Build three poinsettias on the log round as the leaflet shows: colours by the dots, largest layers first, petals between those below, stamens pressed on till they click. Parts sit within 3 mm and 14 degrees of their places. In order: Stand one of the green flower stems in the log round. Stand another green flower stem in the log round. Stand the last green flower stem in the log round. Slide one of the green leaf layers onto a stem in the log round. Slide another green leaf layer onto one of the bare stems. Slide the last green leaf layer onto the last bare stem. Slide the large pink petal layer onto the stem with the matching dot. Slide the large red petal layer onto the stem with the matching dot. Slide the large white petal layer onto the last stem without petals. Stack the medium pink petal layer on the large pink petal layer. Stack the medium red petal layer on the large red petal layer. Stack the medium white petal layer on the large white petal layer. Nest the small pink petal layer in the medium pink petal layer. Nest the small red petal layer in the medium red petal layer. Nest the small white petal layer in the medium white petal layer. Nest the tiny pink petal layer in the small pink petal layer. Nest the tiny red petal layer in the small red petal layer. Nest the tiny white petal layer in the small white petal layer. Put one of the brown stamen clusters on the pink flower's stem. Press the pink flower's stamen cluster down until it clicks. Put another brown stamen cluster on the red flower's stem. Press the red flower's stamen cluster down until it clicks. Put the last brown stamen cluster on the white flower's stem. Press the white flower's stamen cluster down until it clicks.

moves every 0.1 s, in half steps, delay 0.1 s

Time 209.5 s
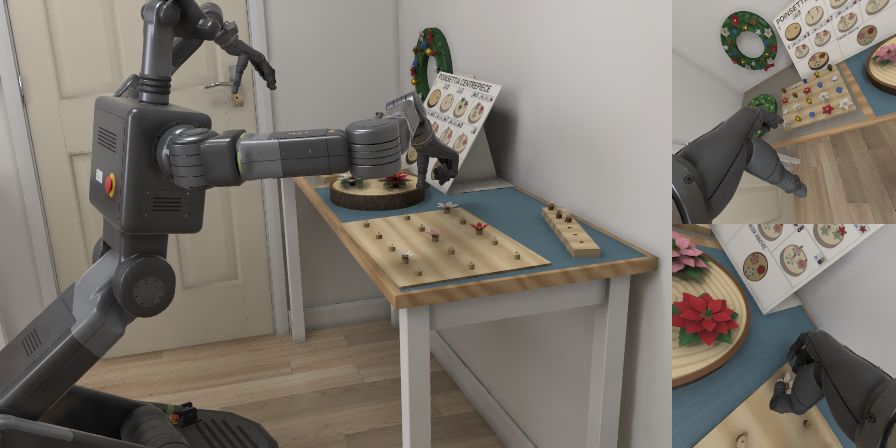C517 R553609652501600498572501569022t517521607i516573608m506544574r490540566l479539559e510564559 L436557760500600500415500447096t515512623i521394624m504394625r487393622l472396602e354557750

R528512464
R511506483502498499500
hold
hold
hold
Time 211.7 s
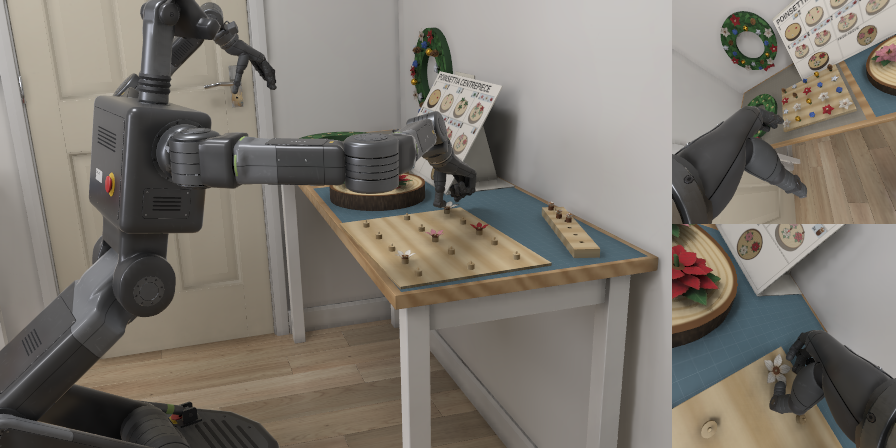C517 R558617646500600500570500571022t517521607i516573608m506544574r490540566l479539559e509568556 L436557760500600500415500447096t515512623i521394624m504394625r487393622l472396602e354557750

hold
hold
hold
Rt501506500i501494500
Rt500510500i501489500
Rt500502499i501498499m500500499r500500499l500500499
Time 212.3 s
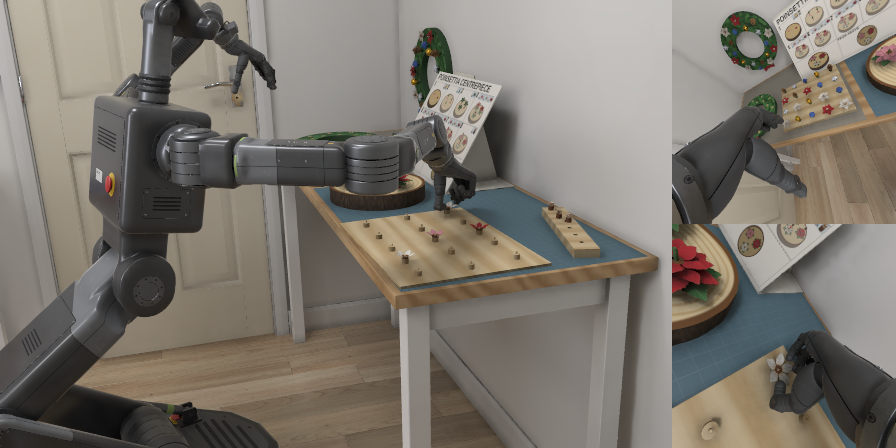C517 R558618646500600500570500571016t517525607i517568608m506544574r490540566l479539559e509569556 L436557760500600500415500447096t515512623i521394624m504394625r487393622l472396602e354557750

Rt500501499i500500499m500500497r500500497l500500497
Rt500503498i500499498
Rt500502499i500498500m500500497r500500497
R499496498i500499500m500500497r500500497l500500498
R499490498t500502500i500498500m500500497l500501498
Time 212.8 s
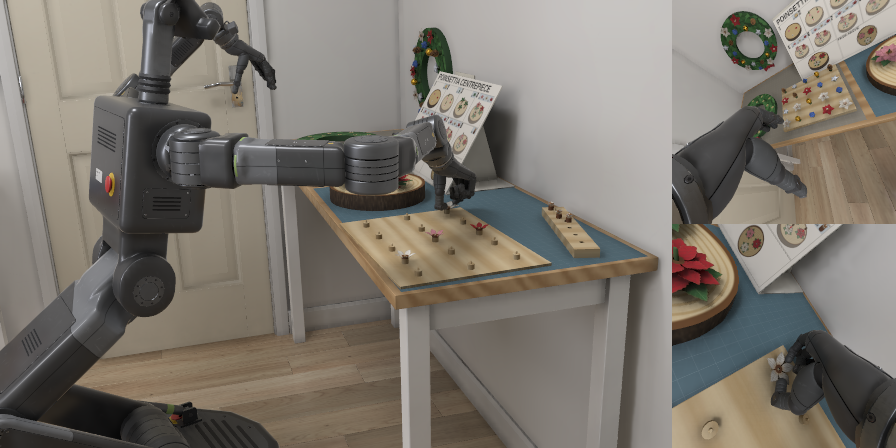C517 R557618646500600500570500571015t517526606i517568607m506544570r491540562l479540556e509569556 L436557760500600500415500447096t515512623i521394624m504394625r487393622l472396602e354557750

R499482498r499501498
R499476498
R499472498
R499470498
R499474498
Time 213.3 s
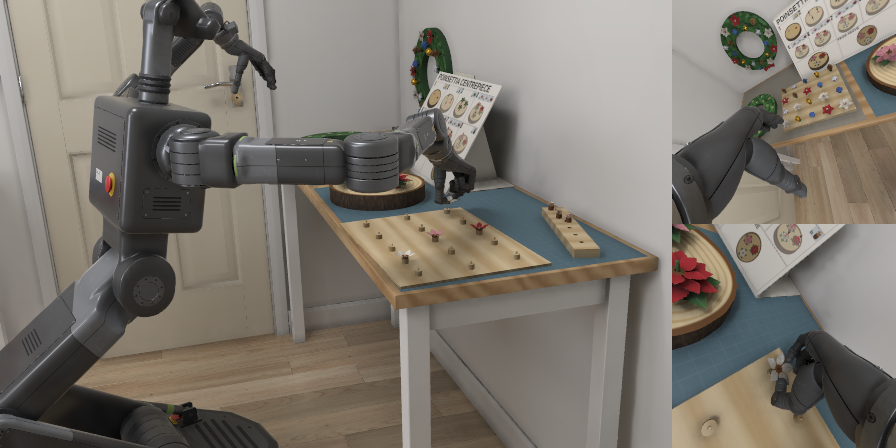C517 R558613646500600500570500571015t517526606i517568607m506544568r490541561l478541555e509567556 L436557760500600500415500447096t515512623i521394624m504394625r487393622l472396602e354557750

R499484498
hold
hold
hold
R489494506t500503499
R478488514500502500500m500500499
